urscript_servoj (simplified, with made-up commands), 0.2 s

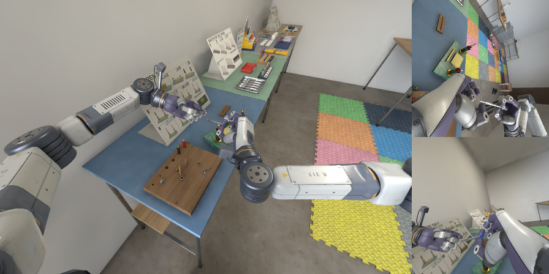R joints 78 28 -100 124 -20 -80 146, 543 52 1013, 62 68 -38, 75 -38 54, 0, tips 17 36 106, 19 52 107, 6 45 63, -10 43 56, -22 42 51. L joints 69 44 -67 71 142 -71 37, 584 128 1010, -56 -83 0, -69 47 55, 10, tips 18 -29 106, 18 -65 108, 7 -44 74, -10 -40 66, -21 -39 59. Torso joints 633. Head 12 44. Camera 131 17 1348, 71 15 -69, 20 -98 0
right: servoj([1.3641, 0.4884, -1.7515, 2.1643, -0.3507, -1.3940, 2.5487])
right: rq_move(255)
right: set_thumb([0.017, 0.036, 0.106])
right: set_index([0.019, 0.052, 0.107])
right: set_middle([0.006, 0.045, 0.063])
right: set_ring([-0.010, 0.043, 0.056])
right: set_little([-0.022, 0.042, 0.051])
left: servoj([1.2044, 0.7734, -1.1725, 1.2313, 2.4793, -1.2390, 0.6441])
left: rq_move(228)
left: set_thumb([0.018, -0.029, 0.106])
left: set_index([0.018, -0.065, 0.108])
left: set_middle([0.007, -0.044, 0.074])
left: set_ring([-0.010, -0.040, 0.066])
left: set_little([-0.021, -0.039, 0.059])
set_torso([0.633])
set_head([0.2059, 0.7630])

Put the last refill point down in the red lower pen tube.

right: servoj([1.4562, 0.5325, -1.7334, 2.1339, -0.1298, -1.2066, 2.4512])
right: set_thumb([0.018, 0.040, 0.104])
right: set_index([0.020, 0.048, 0.105])
right: set_middle([0.006, 0.044, 0.063])
right: set_ring([-0.011, 0.043, 0.055])
left: servoj([1.2600, 0.7186, -1.1821, 1.1274, 2.4014, -1.3172, 0.5398])
left: set_index([0.018, -0.066, 0.108])
left: set_middle([0.007, -0.043, 0.073])
left: set_ring([-0.010, -0.041, 0.065])
